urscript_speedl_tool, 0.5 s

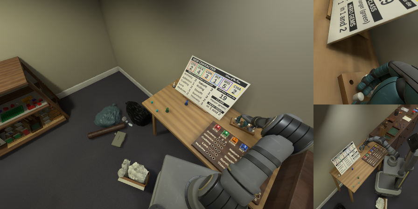R 549 701 372, 0 100 0, -4 0 100, 20, tips 13 23 105, 20 56 106, 6 56 106. Base. Camera 1483, 0 80 61, 100 0 0

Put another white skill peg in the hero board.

speedl(in_tool([0.000, 0.000, 0.000, 0.00, 0.00, 0.00]), a=5)
rq_move(239)
set_thumb([0.000, 0.015, 0.000])
set_index([0.002, -0.023, -0.002])
set_middle([-0.001, -0.017, -0.002])
set_base([0.000, 0.000, 0.000])
